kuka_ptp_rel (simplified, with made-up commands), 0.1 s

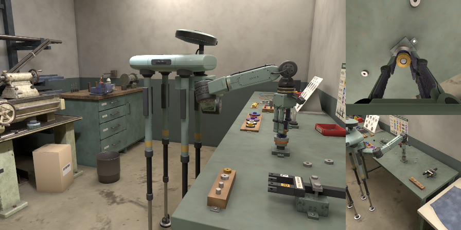R joints 88 108 -75 85 107 -106 -139, 613 -367 970, 0 0 -100, -65 -76 0, 34. Torso joints 572. Base. Camera 560 -1507 1241, -36 91 -20, 93 36 0

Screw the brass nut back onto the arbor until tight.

PTP_REL {A1 0.32, A2 1.30, A3 -1.35, A4 0.00, A5 1.37, A6 1.27, A7 11.88}
GRIP(24.9)
